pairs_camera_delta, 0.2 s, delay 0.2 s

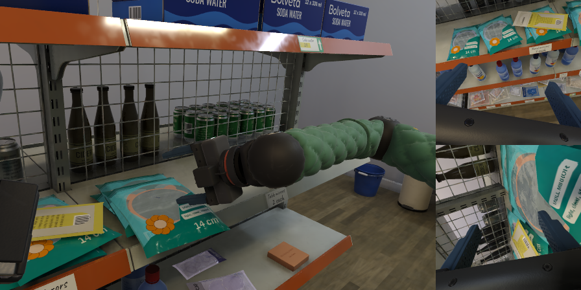R -77 61 633, -80 18 57, 28 96 9, 80. L -152 33 109, -59 35 73, 81 22 54, 110. Camera 370, 6 -95 -30

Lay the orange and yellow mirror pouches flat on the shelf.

R: position x=+60 y=+36 z=-56 rotation rx=+4.5 ry=-1.9 rz=+6.6 | L: position x=+0 y=+0 z=+0 rotation rx=+0.0 ry=+0.0 rz=+0.0
